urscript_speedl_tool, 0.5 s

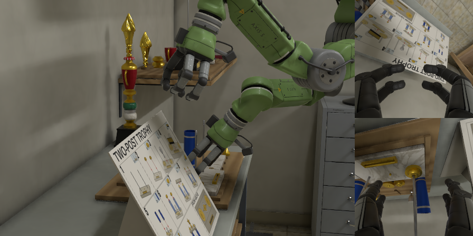R 56 408 1426, -58 79 20, -34 -2 -94, 126, tips 18 -74 147, 18 74 147, -18 74 147, -18 -74 147. L -2 178 1139, -39 91 -13, 32 1 -95, 33, tips 19 25 131, 18 -25 131, -18 -24 130, -18 24 130. Base. Camera 1270, 0 19 98, 100 0 0

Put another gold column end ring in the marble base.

speedl(in_tool([-0.050, 0.002, -0.065, 0.00, 0.00, 0.00]), a=5) # right
rq_move(62) # right
set_thumb([0.000, 0.026, 0.000]) # right
set_index([0.000, -0.038, 0.001]) # right
set_middle([0.000, -0.040, 0.001]) # right
set_ring([0.000, 0.037, 0.001]) # right
speedl(in_tool([0.000, 0.000, 0.000, 0.00, 0.00, 0.00]), a=5) # left
rq_move(188) # left
set_thumb([0.000, 0.000, 0.000]) # left
set_index([0.000, 0.000, 0.000]) # left
set_middle([0.000, 0.000, 0.000]) # left
set_ring([0.000, 0.000, 0.000]) # left
set_base([0.000, 0.000, 0.000])
